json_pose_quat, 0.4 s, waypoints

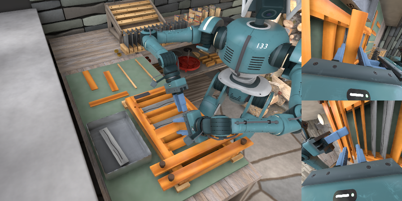R 496 -82 958, 25 60 -76, -30 -70 -65, 26. L 558 -56 921, -10 -77 -63, -25 -59 77, 39. Base. Camera 1061 214 1544, -58 -48 -66, -63 77 0
{"right": {"position": [0.496, -0.082, 0.958], "rotation": [0.337, -0.920, 0.186, -0.069], "gripper": 0.026}, "left": {"position": [0.558, -0.056, 0.921], "rotation": [0.430, 0.893, -0.133, 0.008], "gripper": 0.039}, "base": [0.000, 0.000, 0.000]}

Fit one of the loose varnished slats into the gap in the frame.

{"right": {"position": [0.506, -0.057, 0.928], "rotation": [0.329, -0.925, 0.182, -0.064]}, "left": {"gripper": 0.029}}
